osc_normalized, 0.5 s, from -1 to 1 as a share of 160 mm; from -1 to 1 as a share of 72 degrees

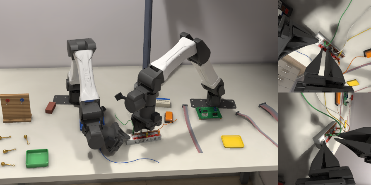R 339 -77 30, -16 84 -53, -11 51 85, 0. L 326 -43 59, 1 -1 -100, -72 70 -2, 12. Camera 1728 -114 1160, -83 4 -55, 2 100 5

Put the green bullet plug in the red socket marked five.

[0.000, 0.000, 0.000, 0.001, -0.003, 0.002, 1.00, -0.062, -0.078, -0.109, 0.002, 0.009, -0.005, 0.67]
